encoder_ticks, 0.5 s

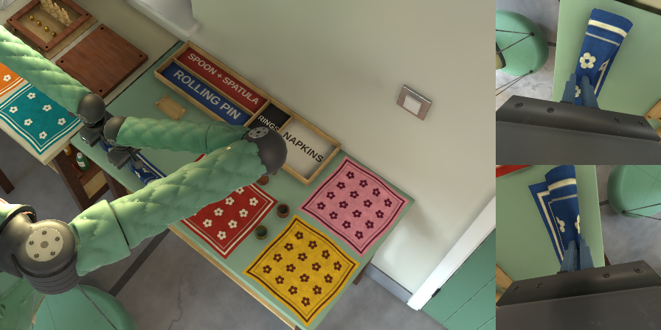R joints 87 36 -121 124 67 -65 19, 538 -88 42, 0 0 -100, -97 26 0, 8. L joints 86 29 -118 118 71 -65 -11, 570 29 42, 0 0 -100, 96 -26 0, 11. Torso joints 735. Base. Camera -161 -813 1809, 43 19 -88, 42 -91 0
3033,2459,674,3461,2811,1305,2267,8,3029,2383,701,3394,2853,1304,1921,11,735,0,0,2048

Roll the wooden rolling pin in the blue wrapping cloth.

3030,2458,674,3458,2809,1306,2266,11,3030,2380,696,3391,2854,1309,1921,11,734,0,0,2048
